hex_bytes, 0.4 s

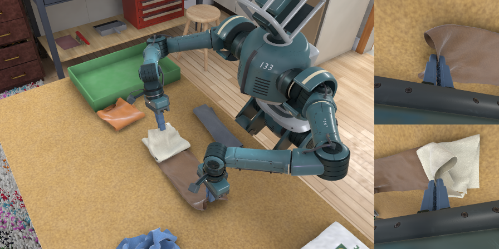R -88 892 930, 17 94 -30, -48 34 81, 3. L 82 949 662, -2 100 4, -51 -4 86, 4. Base. Camera 999, 0 69 73, 100 -1 0

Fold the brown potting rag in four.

7F7A1D8C4A627E9807F41800800800800800800F2A800800800
